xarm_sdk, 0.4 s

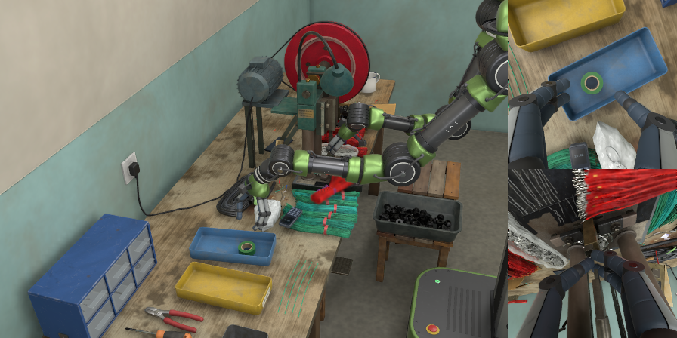R 598 -102 92, 55 -6 -83, 20 98 6, 0, tips 0 -6 145, 12 7 147, -12 6 146. L 751 393 84, 17 36 -92, 91 -42 0, 65, tips 0 42 145, 12 -40 147, -12 -41 147. Camera 217 1625 1085, 32 -79 -52, -94 -34 -6
right.set_servo_cartesian([597.5, -102.5, 91.9, 175.9, 33.4, 166.3])
right.set_gripper_position(0)
right.move_thumb(0.0, -6.0, 144.9)
right.move_index(11.5, 6.6, 146.8)
right.move_middle(-11.5, 5.9, 146.3)
left.set_servo_cartesian([751.3, 392.6, 84.3, 179.9, -23.1, 65.3])
left.set_gripper_position(441)
left.move_thumb(0.0, 42.0, 145.4)
left.move_index(11.5, -40.3, 146.9)
left.move_middle(-11.5, -40.6, 146.7)

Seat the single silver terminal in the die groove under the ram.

right.set_servo_cartesian([597.6, -103.2, 91.7, 175.9, 33.4, 166.3])
right.set_gripper_position(35)
right.move_thumb(0.0, -13.9, 145.9)
right.move_index(11.5, 13.7, 146.9)
right.move_middle(-11.5, 13.0, 147.3)
left.set_servo_cartesian([751.6, 392.2, 84.3, 179.9, -23.1, 65.3])
left.set_gripper_position(445)
left.move_thumb(0.0, 42.3, 145.4)
left.move_index(11.5, -40.7, 146.9)
